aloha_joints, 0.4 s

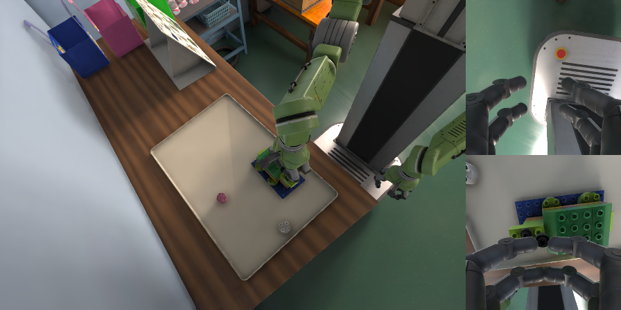R joints -25 -28 88 49 125 140 -112, 430 -41 862, 1 -1 -100, -14 -99 1, 9, tips 19 -13 131, 18 13 131, -18 6 129, -18 -6 129. L joints -7 -40 -9 112 159 74 -98, 124 192 559, 0 0 -100, 11 -99 0, 40, tips 18 28 146, 18 -28 146, -18 -28 146, -18 28 146. Torso joints 662. Base. Camera 640 134 1516, -16 -43 -89, -76 62 -17
[-0.115, -0.699, -0.151, 1.949, 2.782, 1.294, -1.707, 0.31, 0.018, 0.028, 0.146, 0.018, -0.028, 0.146, -0.018, -0.028, 0.146, -0.018, 0.028, 0.146, -0.428, -0.497, 1.540, 0.863, 2.181, 2.451, -1.954, 0.07, 0.019, -0.013, 0.131, 0.018, 0.013, 0.131, -0.018, 0.006, 0.129, -0.018, -0.006, 0.129, 0.662, 0.000, 0.000, 0.000]

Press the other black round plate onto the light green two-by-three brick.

[-0.114, -0.700, -0.149, 1.945, 2.783, 1.292, -1.707, 0.32, 0.018, 0.028, 0.146, 0.018, -0.028, 0.146, -0.018, -0.028, 0.146, -0.018, 0.028, 0.146, -0.488, -0.518, 1.471, 0.951, 2.194, 2.456, -1.994, 0.00, 0.019, -0.006, 0.127, 0.018, 0.001, 0.124, -0.018, -0.002, 0.125, -0.018, 0.001, 0.125, 0.663, 0.000, 0.000, 0.000]
